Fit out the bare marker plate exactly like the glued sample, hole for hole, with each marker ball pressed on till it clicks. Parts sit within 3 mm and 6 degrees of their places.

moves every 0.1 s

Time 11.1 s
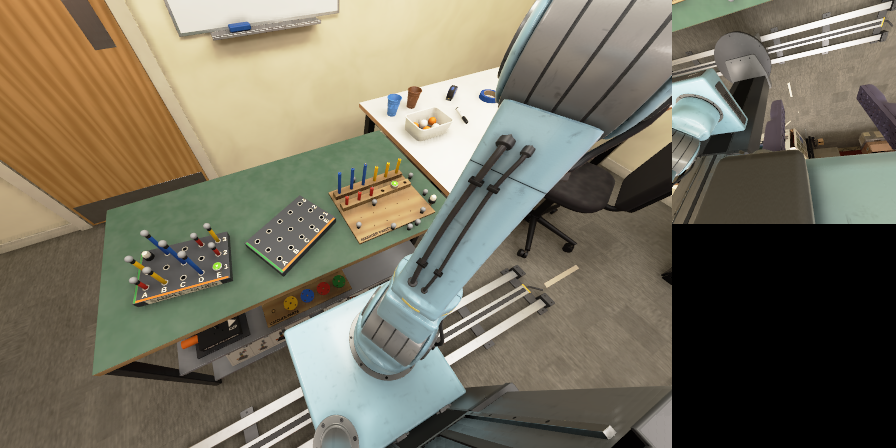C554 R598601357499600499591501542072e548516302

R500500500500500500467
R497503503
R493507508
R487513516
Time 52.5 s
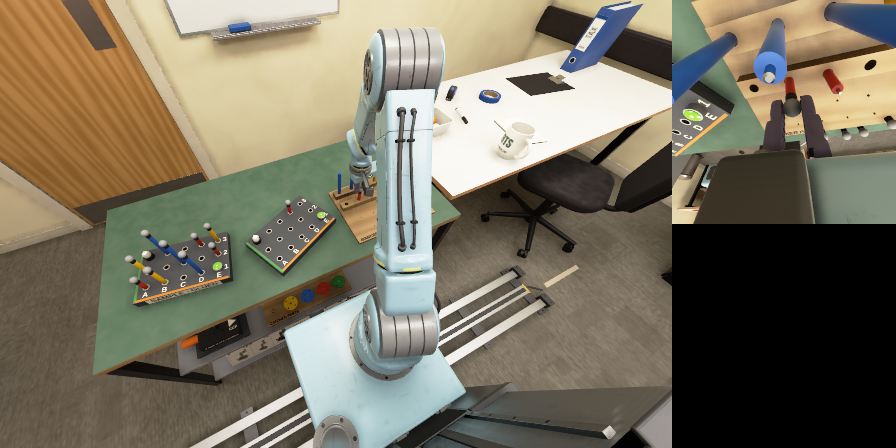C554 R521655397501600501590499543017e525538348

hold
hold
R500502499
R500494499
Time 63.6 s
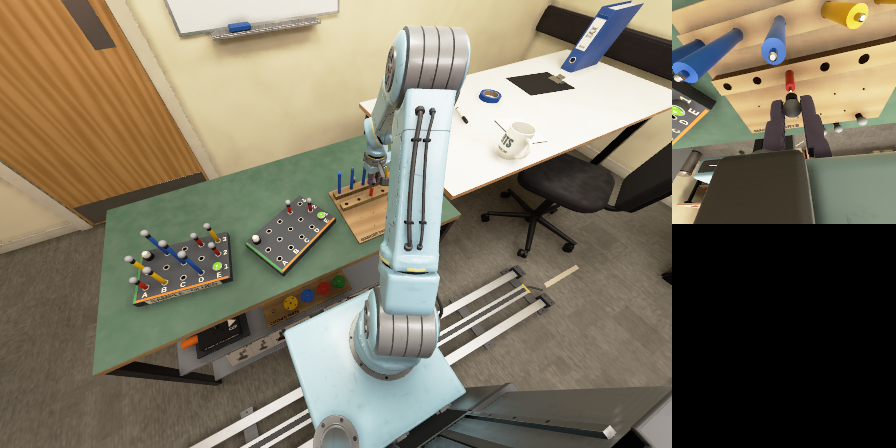C554 R532650402500600500590500543017e533538347

R500507499
R500507500
R500506500
R500506500
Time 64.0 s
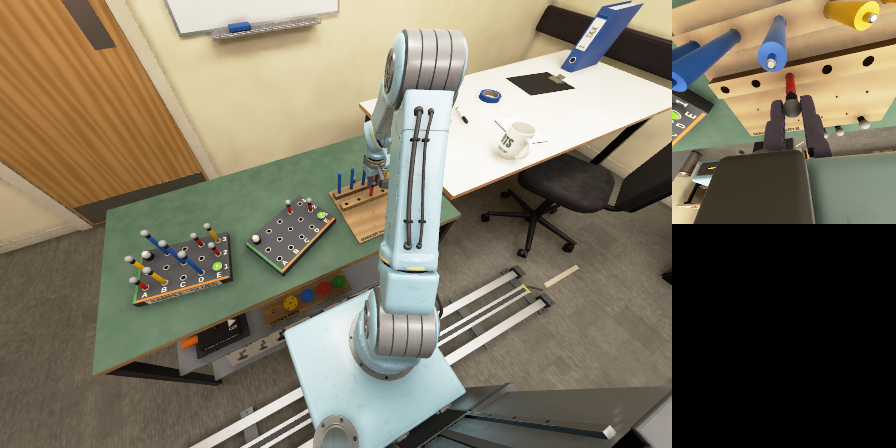C554 R532653402500600500590500543017e533539349

R500505500
hold
hold
hold
R500503500
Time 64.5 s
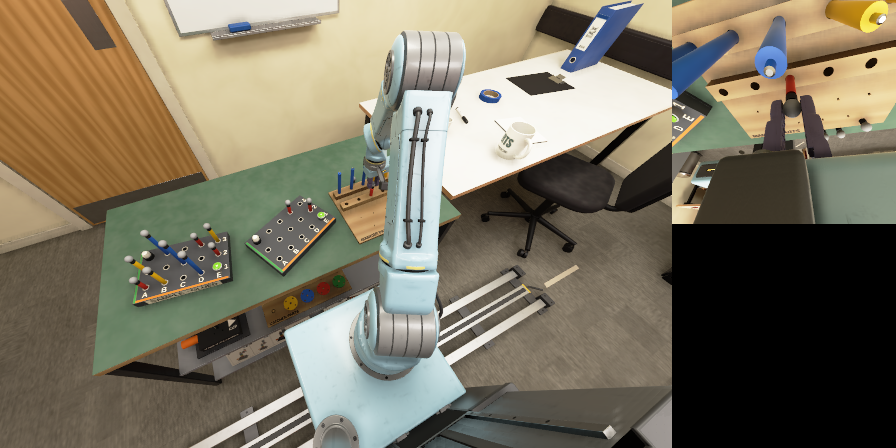C554 R532654402500600500590500543017e533540350

R500507500
R500509500
R500511500
hold
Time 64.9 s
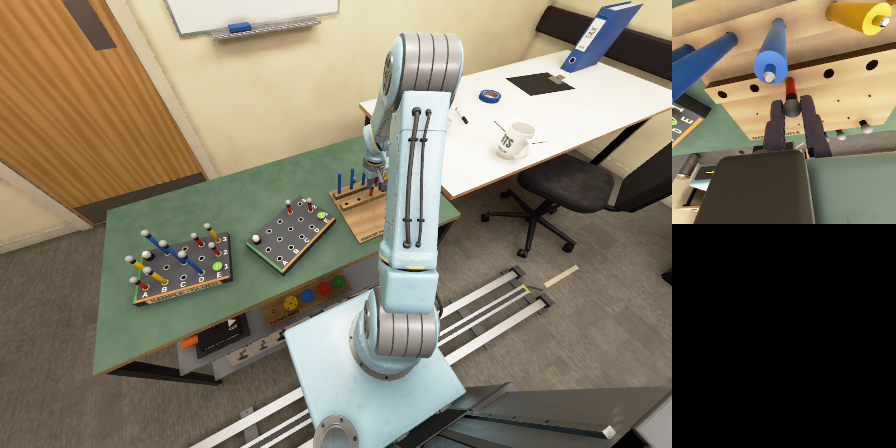C554 R532656403500600501590499543017e533540351

R500510499
hold
hold
R500503499
R500494499
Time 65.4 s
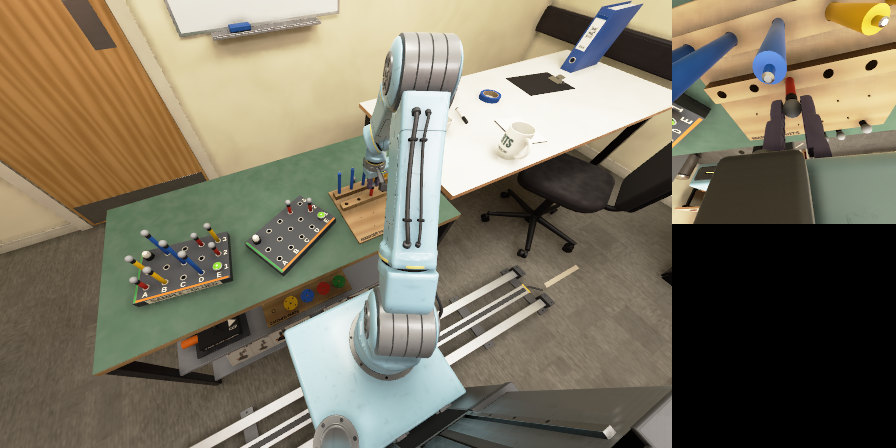C554 R532655402500600501590499543017e533540350

R500483499
R499474498
R491475492
R482480485
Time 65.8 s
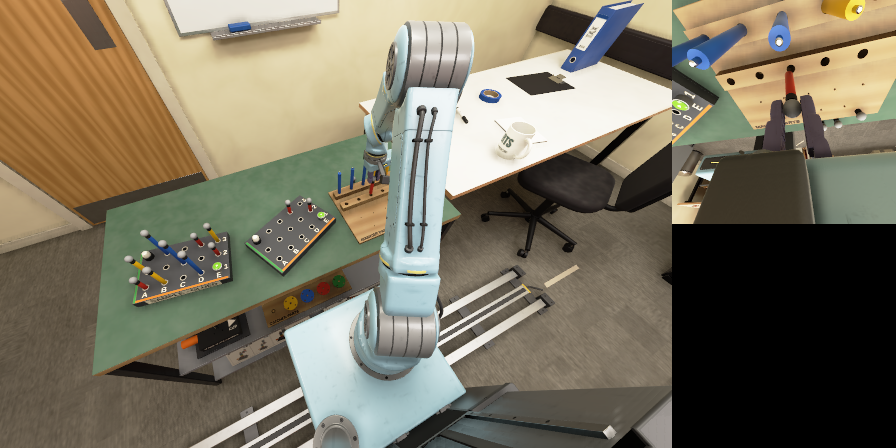C554 R530646400500600500590500543017e532535344

R472485476
R466490470
R463493468
R462494467
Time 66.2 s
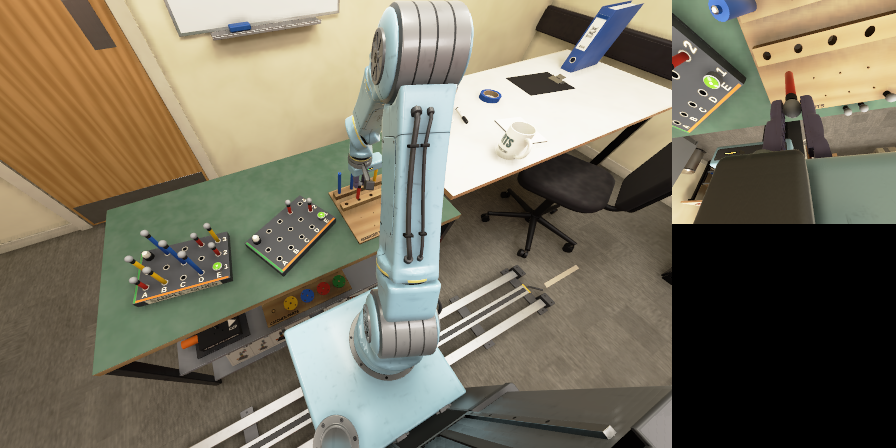C554 R517641389500600501590500543017e525528335

R462496467
R462497467
R463498468
R462498467
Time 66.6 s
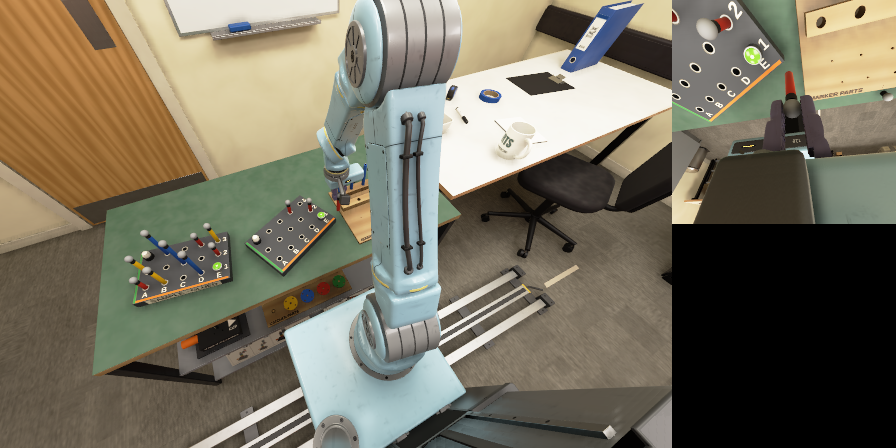C554 R500640374500600500590500543017e517524326

R462499467
R462499467
R463500468
R462500468
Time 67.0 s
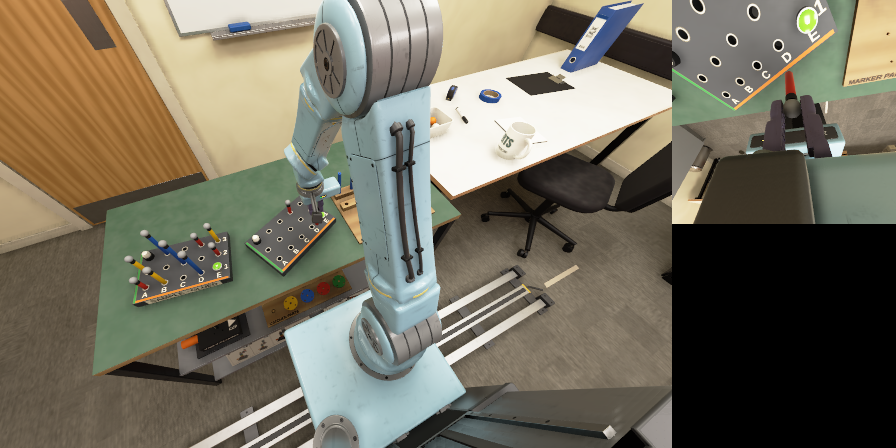C554 R483639360500600501590500543017e509522318

R462501467
R462502467
R463504467
R464507468
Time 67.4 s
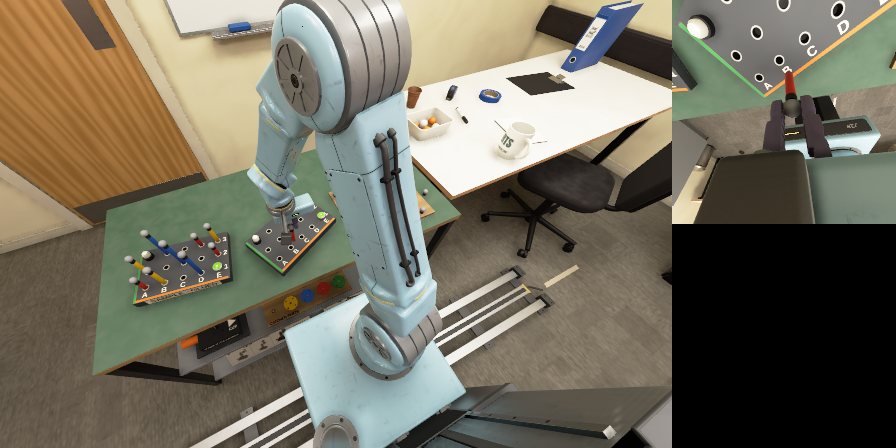C554 R466640345500600501590499543017e501522312

R471512475499500501500
R479515483
R489512491
R497508497
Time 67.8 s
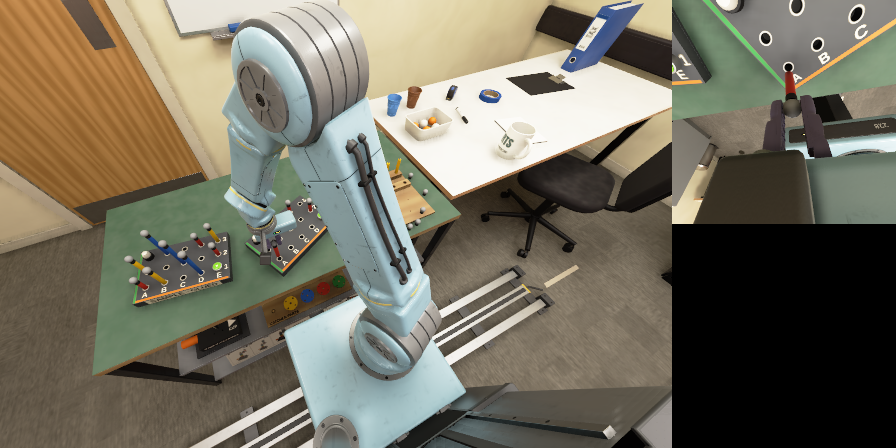C554 R457645337500600500590500543017e493525312

R500504500
hold
R500501500
hold
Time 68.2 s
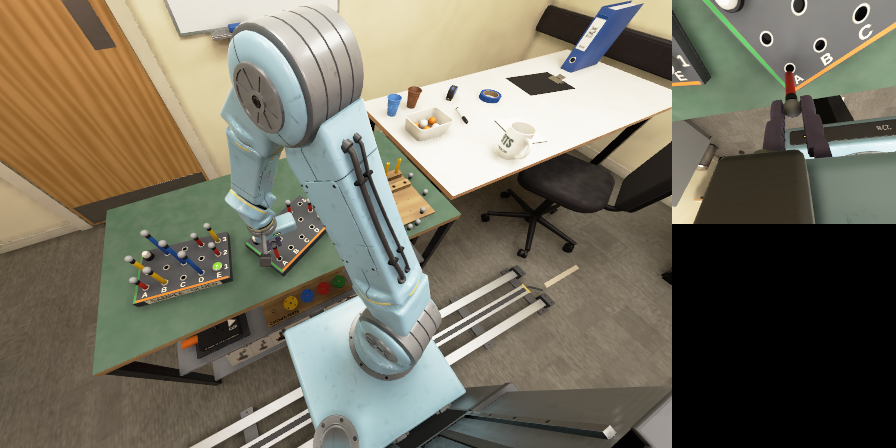C554 R457647337500600500590500543017e492525313

hold
hold
R501505500501500499500
R501509500501500498500
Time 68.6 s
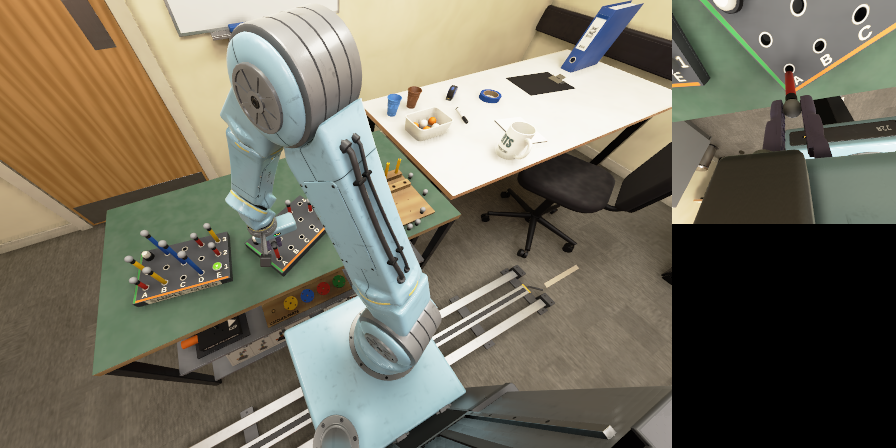C554 R457648337500600500590500543017e491526313

R500510501501500498500
R500507501
R500505500
R500504500
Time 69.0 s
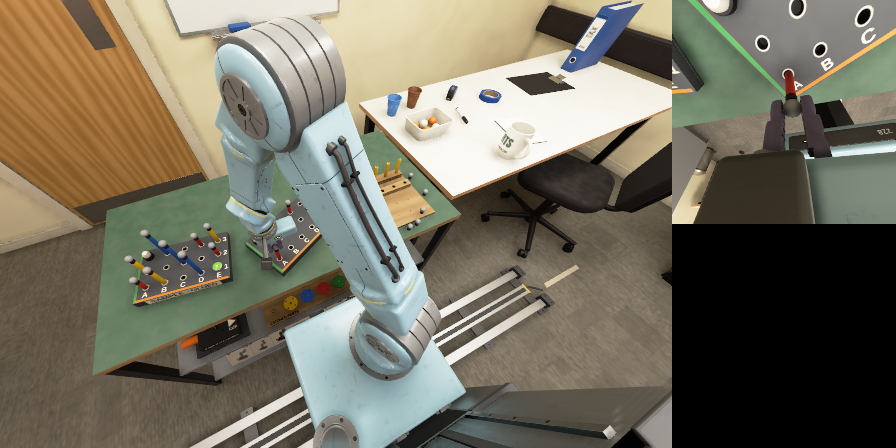C554 R457651337502600501590498543017e488528314

hold
hold
hold
R500505500
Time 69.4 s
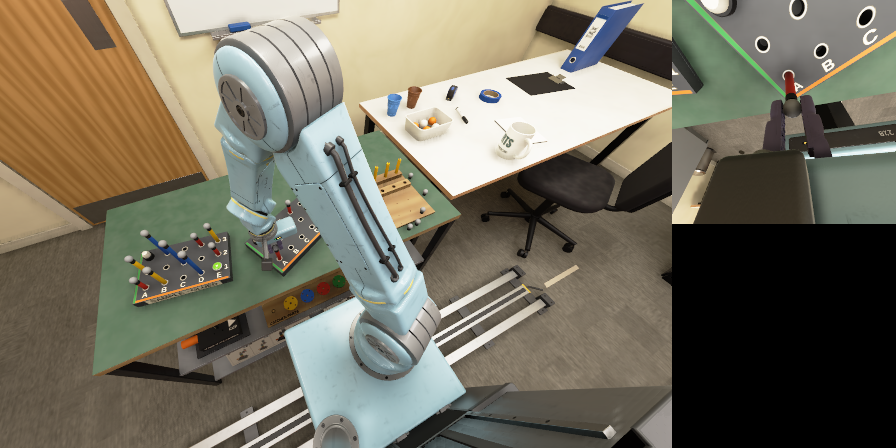C554 R457652337502600501590498543017e488528314

R500510500
R500510500
R501507500
R501504500
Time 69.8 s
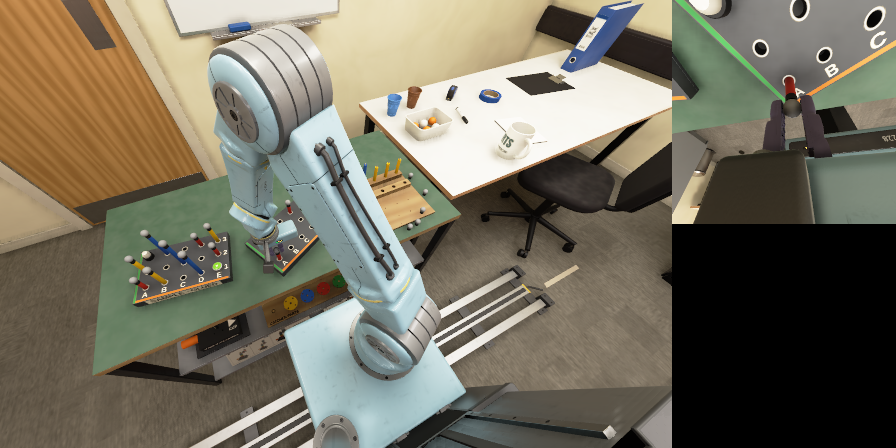C554 R457655337502600501590498543017e485530316

hold
hold
R500501500500500500513
hold
hold
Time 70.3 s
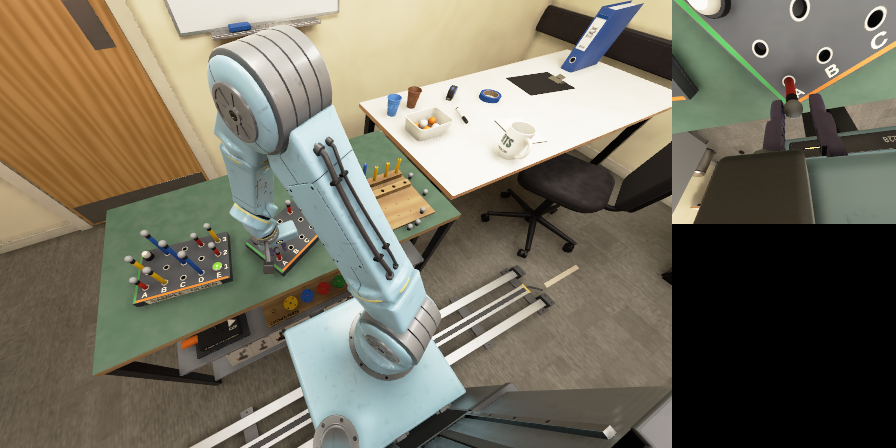C554 R457656337502600501590498543030e485530316

hold
R500500500
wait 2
R499498499
R498495499
R498488499
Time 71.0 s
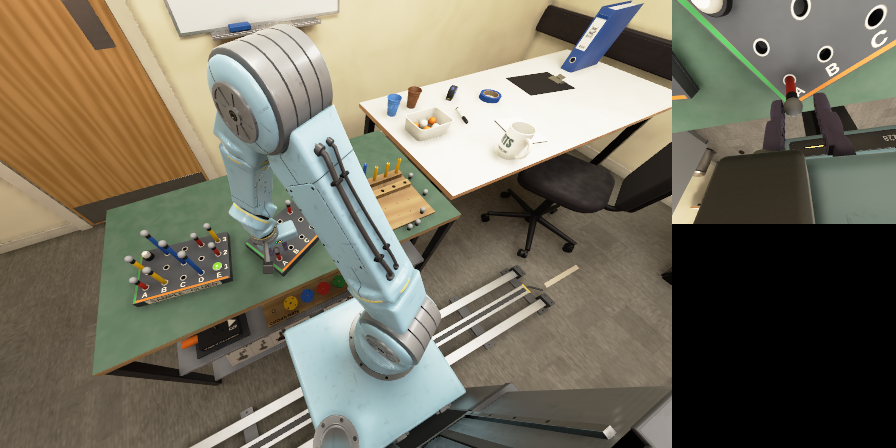C554 R457655337502600501591498542030e485530315

R501482500
R511482503500501500500
R523486507500503500500
R535491511500505500500
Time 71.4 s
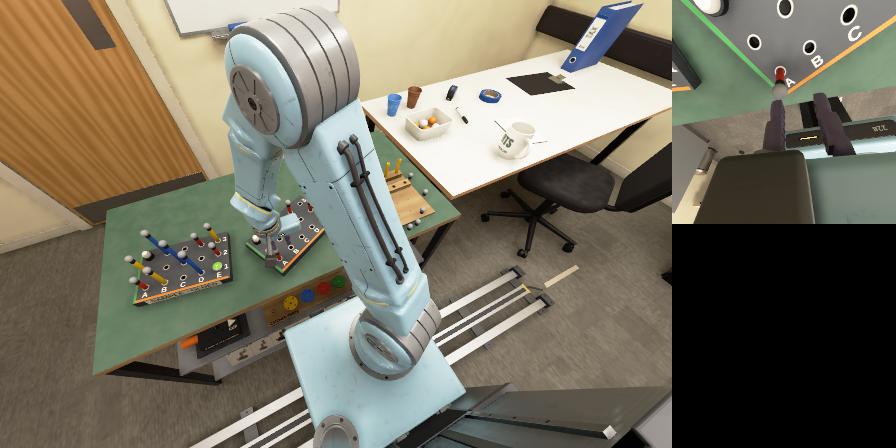C554 R462648338502600502591498541030e493525312

R543495514499507500500
R548499516499507500500
R548501516500507500500
R548502515500507500500
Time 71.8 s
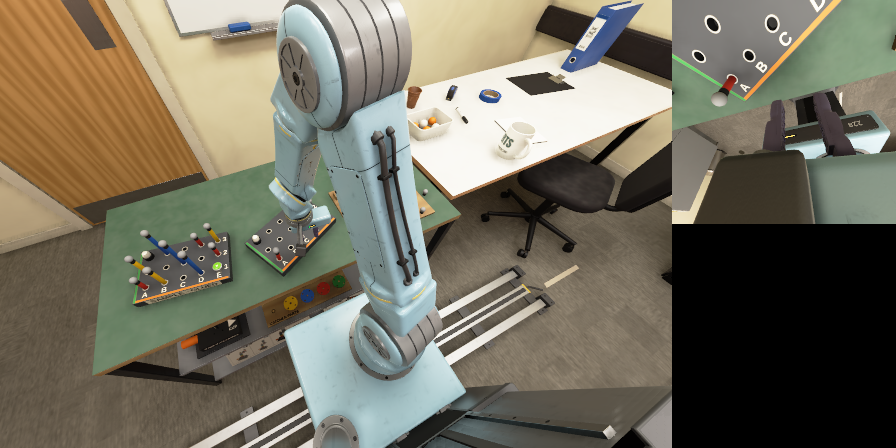C554 R482646345501600501595499531030e504522315

R548503515500507500500
R548504515500507500500
R547504515500506500500
R548505515500506500500
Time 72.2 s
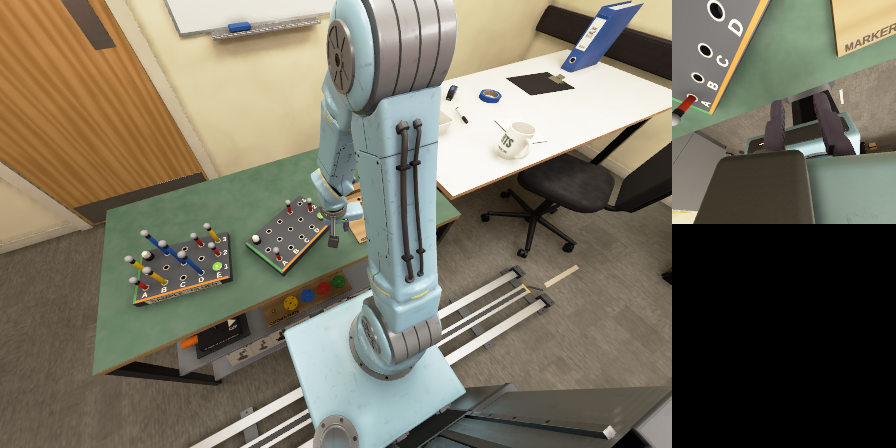C554 R503648351501600500598499521030e515522320

R548505515500507500500
R548505515500507500500
R548505515501507499500
R548506515500507499500
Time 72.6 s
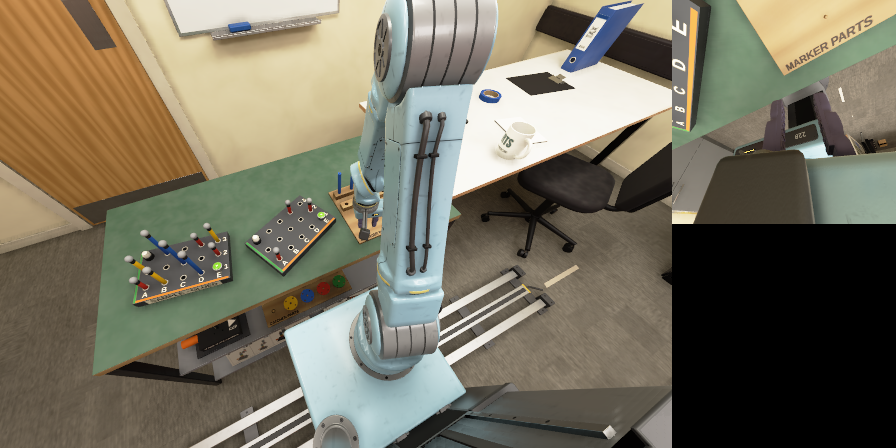C554 R524650358500600500599499511030e526523326

R547507515500507500500
R548508515500507500500
R547509514500507500500
R547511515500507500500
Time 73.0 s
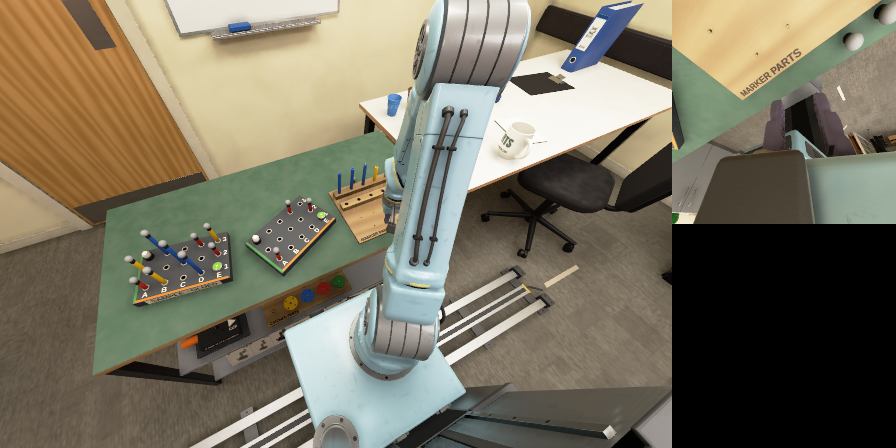C554 R545654364500600500600500500030e540527332

R545512514500506500500
R536515511500505500500
R525517508501504500500
R513513505
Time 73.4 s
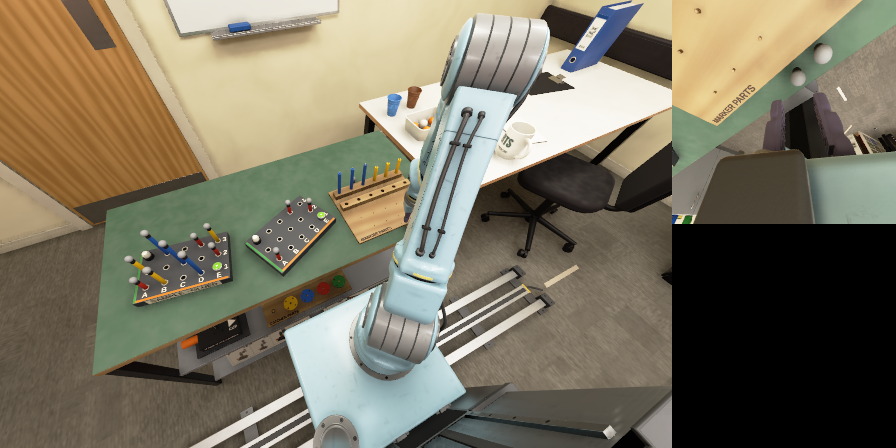C554 R560660369499600500600501492030e551533339

R504508501500501499500
R500504500
R499502500
hold
